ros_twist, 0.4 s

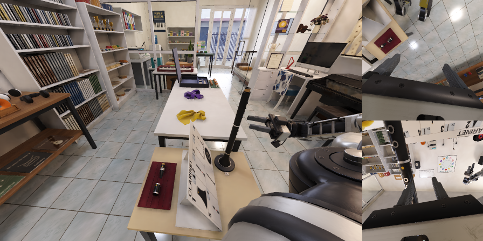R 265 -550 356, 77 63 8, -62 77 -12, 46. L 335 170 530, 0 0 -100, 0 100 0, 110. Base. Camera 110 -53 655, 66 -50 -57, -60 -80 0

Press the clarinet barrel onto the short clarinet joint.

right_twist: {linear: {x: -0.009, y: 0.191, z: 0.048}, angular: {x: -0.32, y: -0.43, z: 0.42}}
right_gripper: {position: 0.046}
left_twist: {linear: {x: 0.000, y: 0.000, z: 0.000}, angular: {x: 0.00, y: 0.00, z: 0.00}}
left_gripper: {position: 0.110}
cmd_vel: {linear: {x: 0.000, y: 0.000}, angular: {z: 0.000}}
